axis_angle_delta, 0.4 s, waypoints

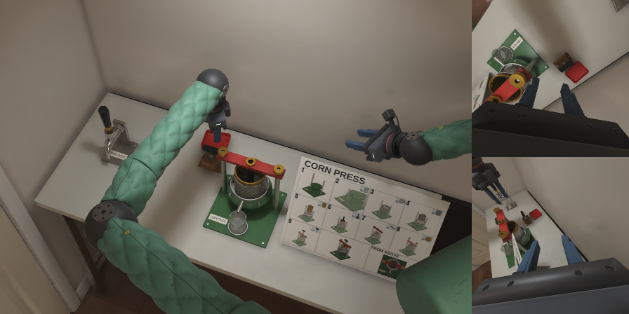R 753 -142 1137, 69 45 -56, 54 -84 -1, 44. L 917 228 1072, 0 0 -100, 100 3 0, 44. Base. Camera -145 404 2482, 56 -12 -82, -23 -97 -1

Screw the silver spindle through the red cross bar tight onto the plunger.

right position: 0.0 0.0 0.0
left position: 2.3 0.3 -2.0; rotation: 0.00 0.00 1.00 43.7
base: 0.0 0.0 0.0
